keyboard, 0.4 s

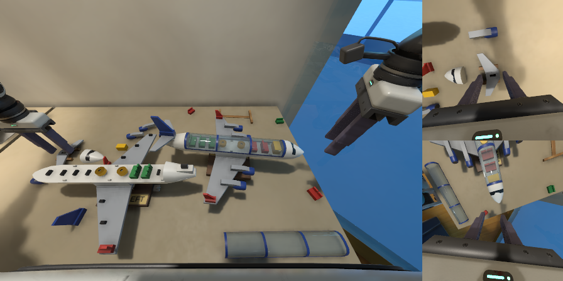R 312 275 235, 0 100 0, 49 0 87, 45. L -590 439 336, 0 100 0, -100 0 -1, 59. Base. Head 0 49. Camera 475, 0 75 66, 100 0 0

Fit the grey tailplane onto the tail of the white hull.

L> f9 x23
